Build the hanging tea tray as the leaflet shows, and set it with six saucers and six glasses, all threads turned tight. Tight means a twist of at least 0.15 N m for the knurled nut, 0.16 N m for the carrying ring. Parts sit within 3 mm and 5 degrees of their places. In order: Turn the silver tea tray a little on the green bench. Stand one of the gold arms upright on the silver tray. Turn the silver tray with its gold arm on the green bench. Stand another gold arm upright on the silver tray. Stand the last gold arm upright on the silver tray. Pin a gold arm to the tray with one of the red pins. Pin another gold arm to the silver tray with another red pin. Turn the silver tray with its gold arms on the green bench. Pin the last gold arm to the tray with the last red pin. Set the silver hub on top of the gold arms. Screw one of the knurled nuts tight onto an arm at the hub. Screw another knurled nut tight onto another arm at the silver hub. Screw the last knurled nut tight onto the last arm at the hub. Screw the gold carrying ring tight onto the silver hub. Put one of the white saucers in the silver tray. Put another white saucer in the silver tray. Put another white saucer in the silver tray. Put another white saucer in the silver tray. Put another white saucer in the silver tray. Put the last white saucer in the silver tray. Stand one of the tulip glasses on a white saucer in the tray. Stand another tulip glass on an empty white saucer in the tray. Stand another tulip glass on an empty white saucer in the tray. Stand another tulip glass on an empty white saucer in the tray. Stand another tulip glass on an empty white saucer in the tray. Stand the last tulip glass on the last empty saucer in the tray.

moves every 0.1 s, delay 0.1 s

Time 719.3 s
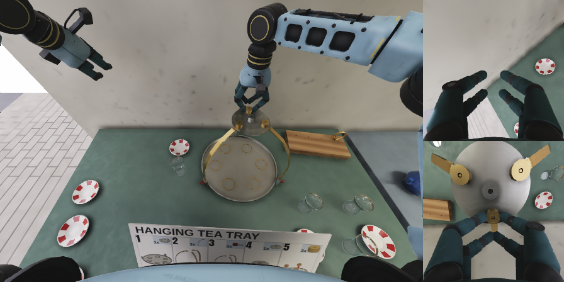C552 R532585348500600500400500504016t518483629i519516630m481505626r481495626e584527291 L420557357499577564571545446020t519518631i519482631m481482631r481518631e383544261 E500552

hold
hold
hold
hold
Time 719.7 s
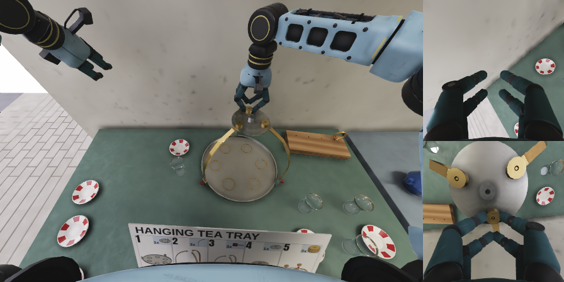C552 R533585348500600500401500510016t518483629i519516630m481505626r481495626e584527291 L420557357499577564571545446020t519518631i519482631m481482631r481518631e383544261 E500552

R502499498500506500500t501524489i499464477
R503499498500512500500e499497499
R503499498500517500500
R503499498500517500500
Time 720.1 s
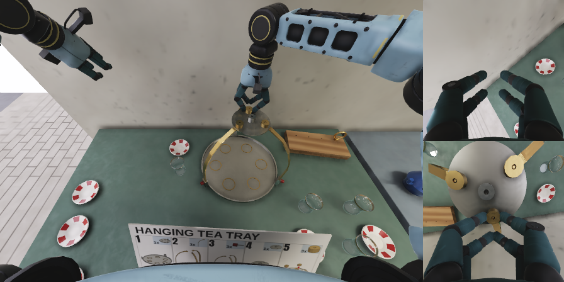C552 R533585348500600500402500518016t518483630i519516630m481505626r481495626e584527291 L420557357499577564571545446020t519518631i519482631m481482631r481518631e383544261 E500552

R502499498500513500500
R502499498
hold
hold
